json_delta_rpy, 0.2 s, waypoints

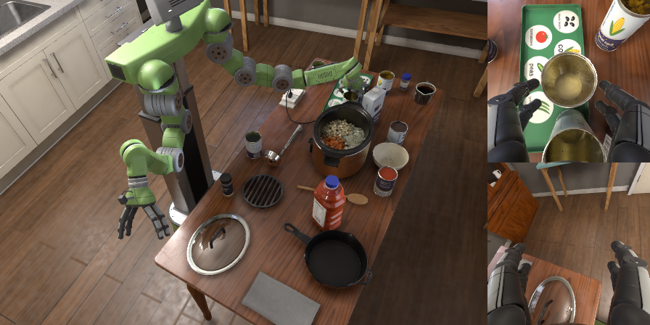R 283 -622 305, 38 -61 -70, -92 -31 -24, 126, tips 18 -74 147, 18 74 147, -18 74 147, -18 -74 147. L 591 585 91, 1 50 -87, 100 -1 1, 91, tips 19 53 146, 18 -53 147, -18 -54 147, -18 53 147. Base. Camera 917 -942 1296, -37 54 -75, 87 49 -8

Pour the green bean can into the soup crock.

{"right": {"position": {"x": -0.2, "y": -0.3, "z": -0.1}, "rotation": {"roll": 0.1, "pitch": 0.0, "yaw": 0.0}, "thumb": {"thumb_x": 0.0, "thumb_y": 0.1, "thumb_z": 0.0}, "index": {"index_x": 0.0, "index_y": -0.1, "index_z": 0.0}, "middle": {"middle_x": 0.0, "middle_y": -0.1, "middle_z": 0.0}, "ring": {"ring_x": 0.0, "ring_y": 0.1, "ring_z": 0.0}}, "left": {"position": {"x": -4.9, "y": -24.8, "z": 51.4}, "rotation": {"roll": 2.0, "pitch": 0.7, "yaw": 0.0}, "thumb": {"thumb_x": 0.0, "thumb_y": 0.2, "thumb_z": 0.0}, "index": {"index_x": 0.0, "index_y": -0.8, "index_z": -0.1}, "middle": {"middle_x": 0.0, "middle_y": -0.3, "middle_z": 0.0}, "ring": {"ring_x": 0.0, "ring_y": 0.3, "ring_z": 0.0}}, "base": {"forward": -0.1, "left": -0.1, "turn_left": 0.0}}
